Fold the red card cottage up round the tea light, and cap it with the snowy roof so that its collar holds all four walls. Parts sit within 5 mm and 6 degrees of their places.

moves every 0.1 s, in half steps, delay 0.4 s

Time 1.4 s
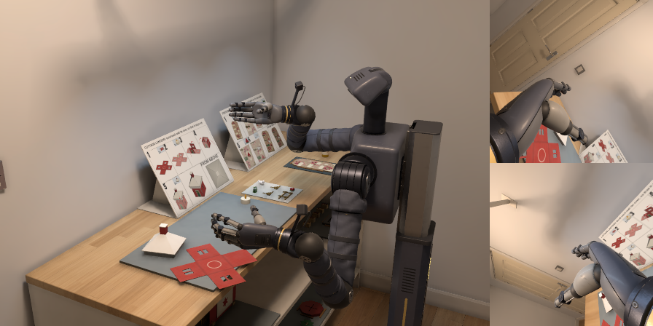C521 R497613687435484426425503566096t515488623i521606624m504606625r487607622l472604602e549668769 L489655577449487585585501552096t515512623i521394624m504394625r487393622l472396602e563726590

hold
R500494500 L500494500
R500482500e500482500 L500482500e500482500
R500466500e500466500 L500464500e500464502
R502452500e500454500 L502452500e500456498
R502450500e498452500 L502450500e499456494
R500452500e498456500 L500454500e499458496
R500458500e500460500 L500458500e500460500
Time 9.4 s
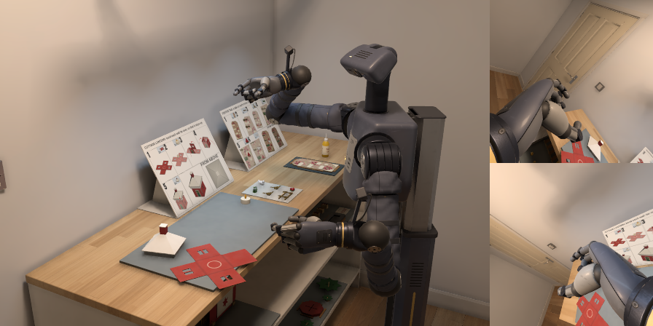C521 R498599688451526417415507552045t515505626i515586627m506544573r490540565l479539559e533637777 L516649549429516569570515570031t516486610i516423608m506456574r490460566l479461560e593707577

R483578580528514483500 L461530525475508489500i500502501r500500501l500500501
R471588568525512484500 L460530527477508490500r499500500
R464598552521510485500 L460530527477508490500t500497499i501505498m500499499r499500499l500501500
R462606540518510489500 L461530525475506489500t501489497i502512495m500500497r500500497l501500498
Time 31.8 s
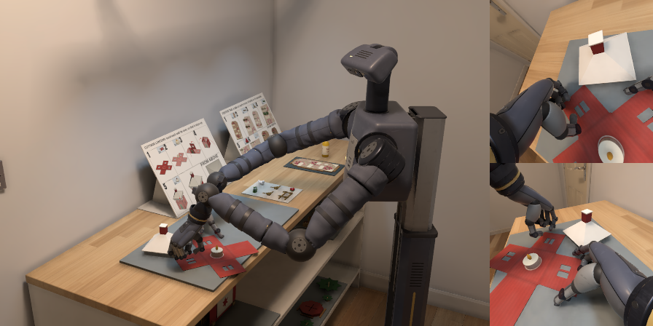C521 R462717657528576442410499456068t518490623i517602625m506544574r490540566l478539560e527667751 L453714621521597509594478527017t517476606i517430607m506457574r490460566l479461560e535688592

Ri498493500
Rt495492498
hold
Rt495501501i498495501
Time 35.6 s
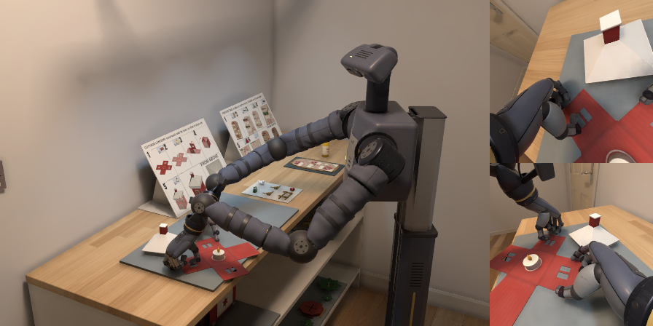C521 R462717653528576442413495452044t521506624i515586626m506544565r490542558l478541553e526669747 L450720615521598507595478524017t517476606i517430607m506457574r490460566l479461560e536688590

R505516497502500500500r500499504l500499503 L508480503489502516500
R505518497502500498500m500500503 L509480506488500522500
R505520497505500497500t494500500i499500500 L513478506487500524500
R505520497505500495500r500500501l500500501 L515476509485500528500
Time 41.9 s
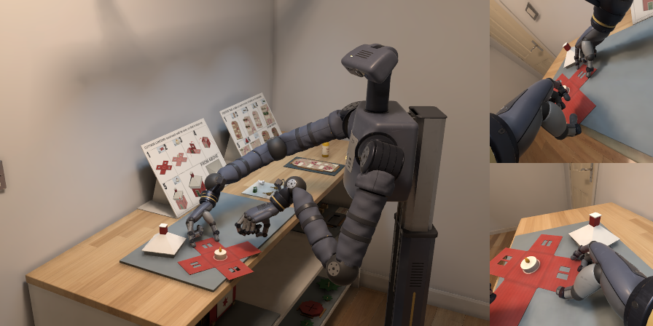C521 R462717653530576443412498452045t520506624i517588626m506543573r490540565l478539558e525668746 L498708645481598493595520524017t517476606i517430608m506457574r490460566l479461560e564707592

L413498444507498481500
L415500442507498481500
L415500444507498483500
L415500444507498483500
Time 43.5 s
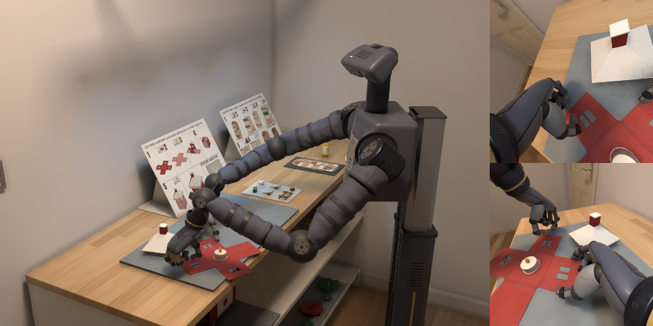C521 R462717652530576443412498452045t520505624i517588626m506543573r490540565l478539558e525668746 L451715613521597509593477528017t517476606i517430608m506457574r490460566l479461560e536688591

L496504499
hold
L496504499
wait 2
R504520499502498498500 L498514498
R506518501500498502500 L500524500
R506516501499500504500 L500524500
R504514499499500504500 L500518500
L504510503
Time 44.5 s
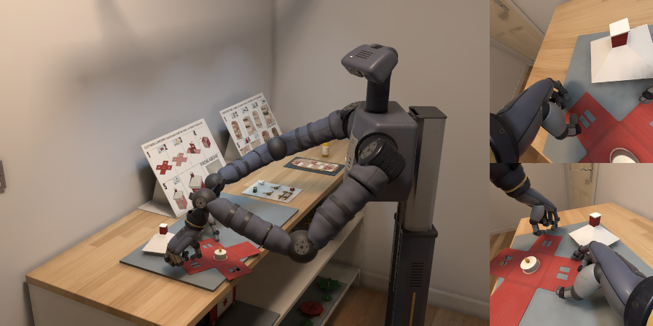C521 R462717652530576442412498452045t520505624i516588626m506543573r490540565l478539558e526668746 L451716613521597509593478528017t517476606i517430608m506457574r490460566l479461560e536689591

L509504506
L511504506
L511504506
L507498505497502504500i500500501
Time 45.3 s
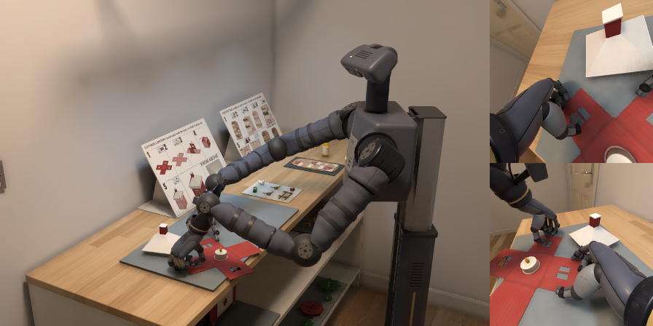C521 R462717653529576442413496451045t521506624i515588626m506543573r490540565l478539558e526669747 L454719615519598508594479528018t517476606i517429608m506457574r490460566l479461560e539691590

R504520499505500497500 L515478509483500525500
R504522499505500495500e497496495 L517476509482500529500
R504522499505500495500 L518478511482500529500e528512483
L516484511484500523500
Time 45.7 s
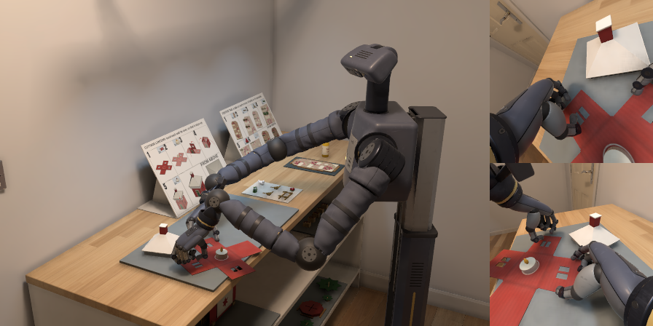C521 R462717653529576442413497452045t520506624i516588626m506543573r490540565l478539558e526669747 L456715616505600499596495529017t517476606i517430608m506457574r490460566l479461560e543694589

L512492510486500520500
L512494510489500518500
L515492509491500515500
L520486512
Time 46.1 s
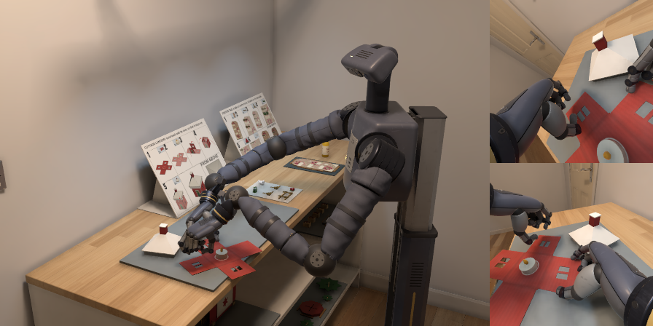C521 R462717653530576442412498452045t520506624i517588626m506543573r490540565l478539558e525667746 L459710617486598487594517528017t517476606i517430608m506457574r490460566l479461560e548697586

L527484517501500496500
L531486522506500487500
L533488522511500482500
L533494522511500482500
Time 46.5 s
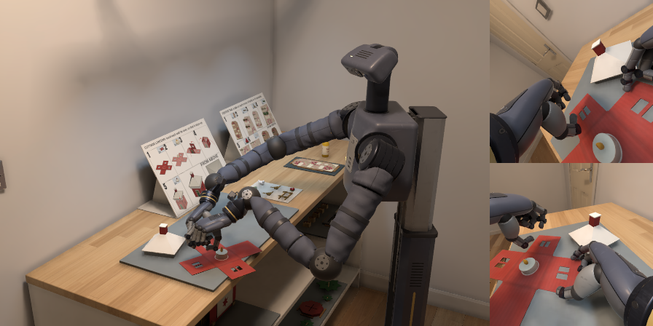C521 R462717653530576442412498452045t520505624i517588626m506543573r490540565l478539558e525667746 L462707620473594480591532526017t517476606i517430608m506457574r490460566l479461560e553699585

L533500522511500482500
L531506520509500481500
L527508517509500481500
L523512516509500483500
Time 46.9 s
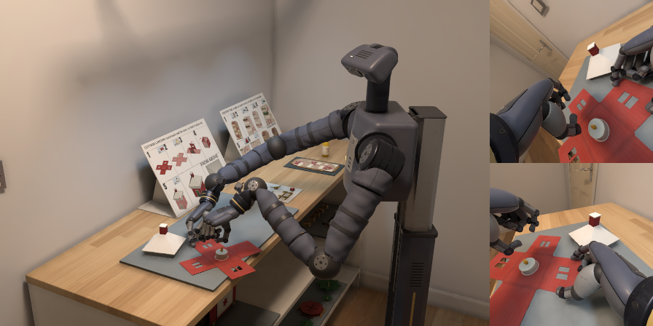C521 R462717653530576442412498452045t520505624i517588626m506543573r490540565l478539558e525667746 L470704625482597485594522528017t517476606i517430608m506457574r490460566l479461560e552700587

L518514513508500487500
L515514509506500491500
L511514506503500492500
L505512505
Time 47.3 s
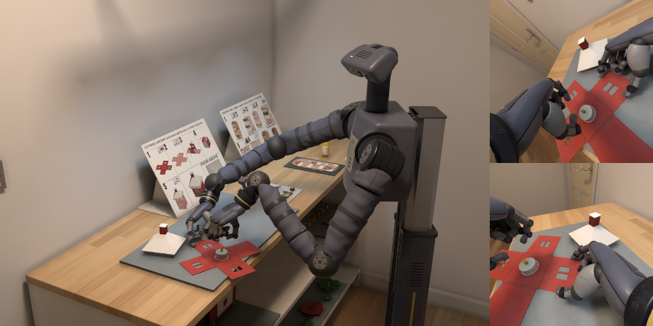C521 R462717653530576442412498452045t520505624i517588626m506543573r490540565l478539558e525667746 L478705629495600493595507529017t517476606i517430608m506457574r490460566l479461560e552701592

L502508502
L500506500
hold
hold
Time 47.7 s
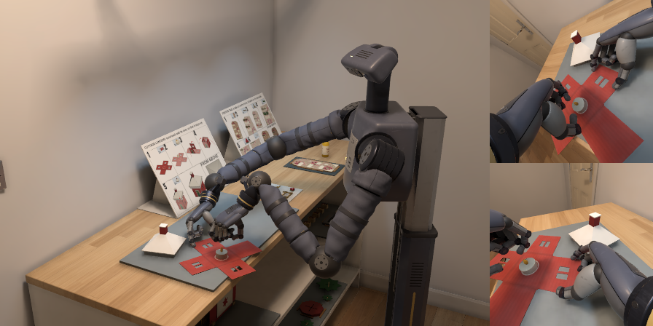C521 R462717653530576442412498452045t520505624i517588626m506543573r490540565l478539558e525667746 L482707632502600496596500529017t517476606i517430608m506457574r490460566l479461560e554703594

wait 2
L496500497
L489494494
L481488491
L469482482
L458480474e472480489
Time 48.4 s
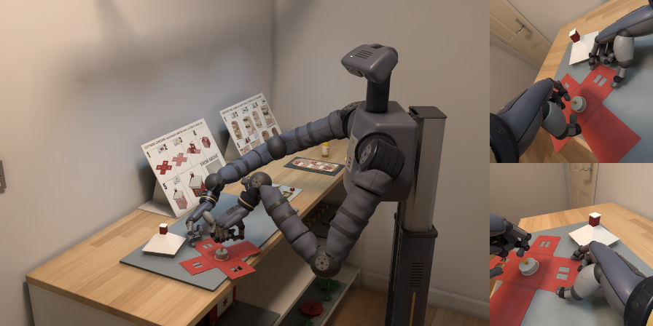C521 R462717653530576442412498452045t520505624i517588626m506543573r490540565l478539558e525667746 L483708632502600496596500529017t517476606i517430608m506457574r490460566l479461560e554703594

L451486469e472478485
L447494468
L450504471502500500500
L456508472
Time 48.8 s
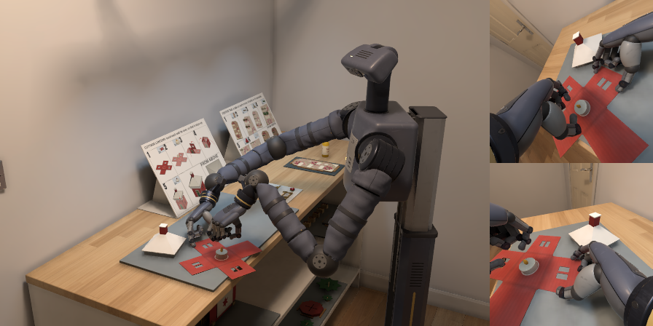C521 R462717653530576442412498452045t520505624i517588626m506543573r490540565l478539558e525667746 L479705630502600496596500529017t517476606i517430608m506457574r490460566l479461560e551701594

L463486477
L476462486
L505458505499500506500
L536468527498502510500
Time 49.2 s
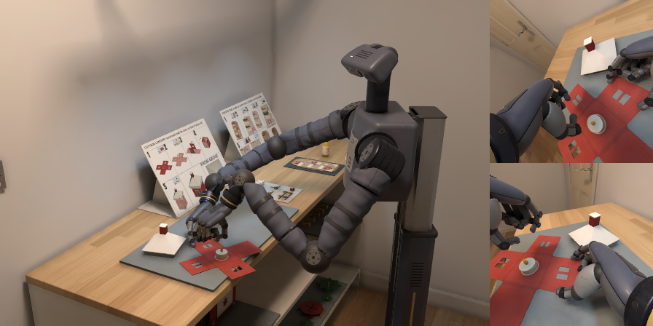C521 R462717653530576442412498452045t520505624i517588626m506543573r490540565l478539558e525667746 L468703624502600497596499529017t517476606i517430608m506457574r490460566l479461560e546697591

R506524499 L563486544495504515500
R506524499505498495500 L579502555494506519500
L585514560497506518500
L583522560497504516500e550532505
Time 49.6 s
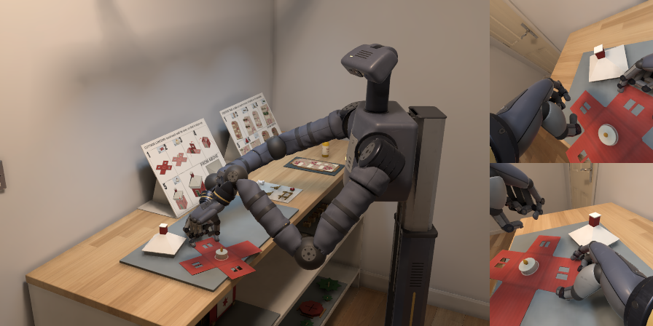C521 R462717653530576442412498452046t520505624i517587626m506543573r490540565l478539558e525667746 L465697621500600497596501529017t517476606i517430608m506457574r490460566l479461560e542694591

L576534554498504512500e548528503
L569544545499502506500
L558554537500500502500
L547558533
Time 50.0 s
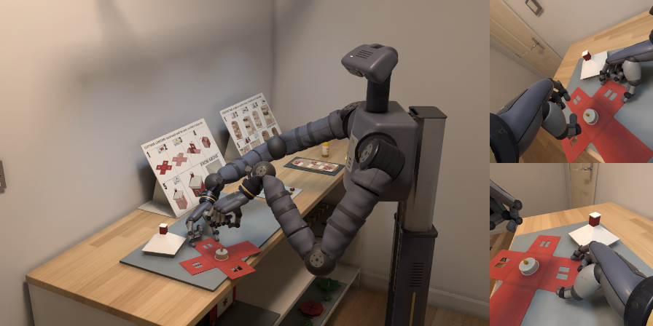C521 R462717653530576443412498452045t519505624i517588626m506543573r490540565l478539558e525667746 L481695633486599494596515525017t517476606i517430608m506457574r490460566l479461560e551701592

L529558521
L511554508
L500534500
hold
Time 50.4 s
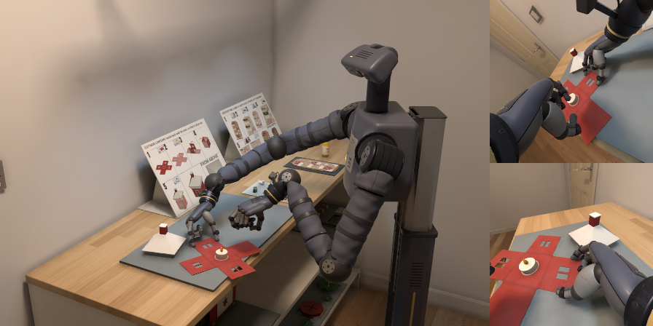C521 R462717653530576443412498452045t519505624i517588626m506543573r490540565l478539558e525667746 L498706644479597493595522524017t517476606i517430608m506457574r490460566l479461560e565708593

L496502497
hold
hold
hold
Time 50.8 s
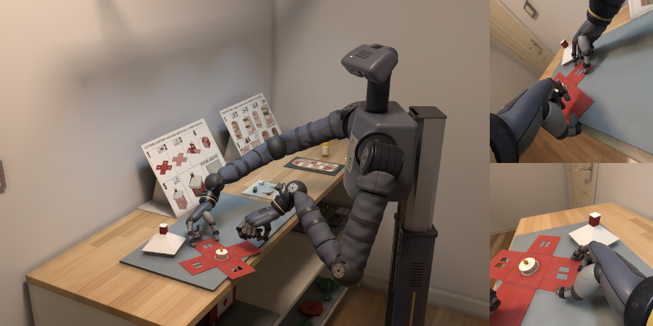C521 R462717653530576443412498452045t519505624i517588626m506543573r490540565l478539558e525667746 L501714646479598493595522524017t517476606i517430608m506457574r490460566l479461560e570709592

hold
L496500499
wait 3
L491474494e479492502
L482452489501500496500
L456464472504498489500
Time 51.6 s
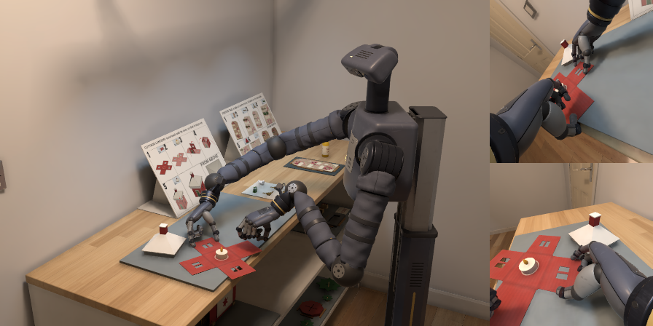C521 R462717653530576443412498452045t519505624i517588626m506543573r490540565l478539558e525667746 L501714646479598493595522524017t517476606i517430608m506457574r490460566l479461560e570709592

L429486453507498483500
L417494442507496481500
L417498442507496481500
L417500444507496481500
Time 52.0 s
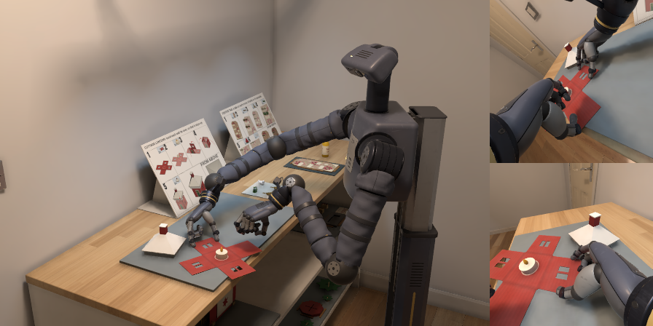C521 R462717653530576443412498452045t519506624i517588626m506543573r490540565l478539558e525667746 L499708645481598493595520524017t517476606i517430608m506457574r490460566l479461560e566708593

L417498442507496483500e450468487
L417498442507496483500
L417500442507496483500
L417502444509496483500
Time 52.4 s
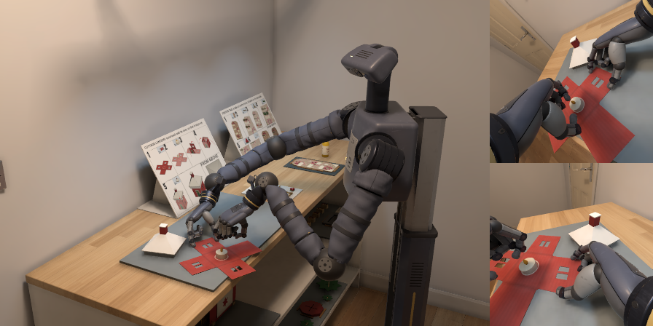C521 R462717653530576443412498452045t519505624i517588626m506543573r490540565l478539558e525667746 L480706631498600499596502528017t517476606i517430608m506457574r490460566l479461560e554702592

L421504445507496483500
L435518454507496485500
L453534467504496491500
L476544486501498496500
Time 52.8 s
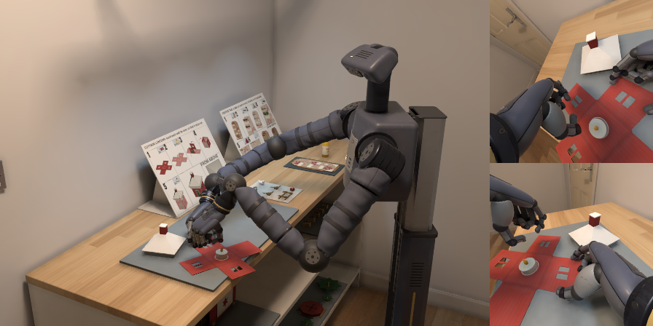C521 R462717653530576443412498452045t519505624i517588626m506543573r490540565l478539558e525667746 L462706619512599506594487530017t517476606i517430608m506457574r490460566l479461560e542693591

L494544497
L502532500
hold
hold
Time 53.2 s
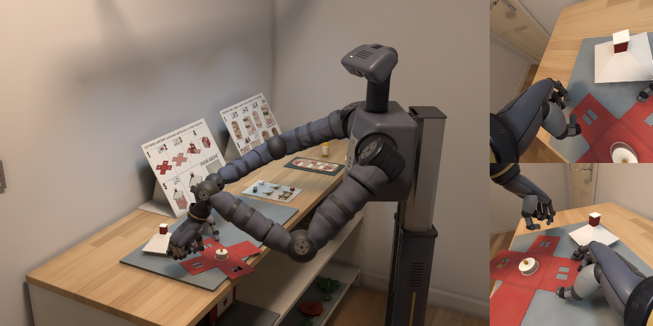C521 R462717653530576443412498452045t519505624i517588626m506543573r490540565l478539558e525667746 L452711612521597509592477531017t517476606i517430608m506457574r490460566l479461560e536688591

hold
hold
hold
hold
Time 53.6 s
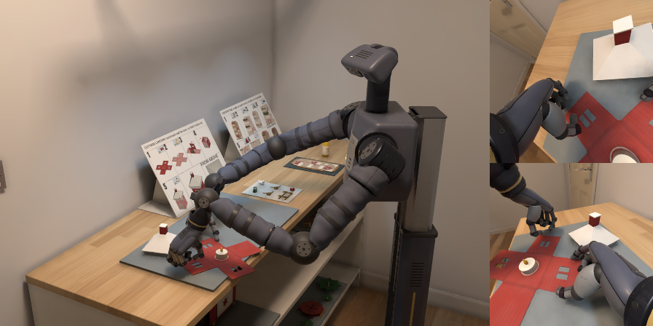C521 R462717653530576443412498452045t519505624i517588626m506543573r490540565l478539558e525667746 L453715612520598509592478532017t517476606i517430608m506457574r490460566l479461560e537690591

L498504500
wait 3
R506520499502498500500 L496514499
R506518499500498502500 L496524499502500498500
R506516499499498504500 L498524500
R506514499499500504500 L500518500
R504514499500500502500 L504510503
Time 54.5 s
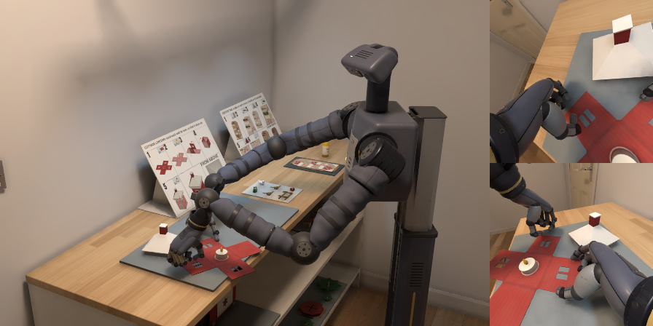C521 R462717653530576442412498452045t520505624i517588626m506543573r490540565l478539558e525667746 L453715612520598509592478532017t517476606i517430608m506457574r490460566l479461560e538690591

R505514497500500502500 L509506508
L511506508
L511504506498500500500
L509498506495500503500i500499500
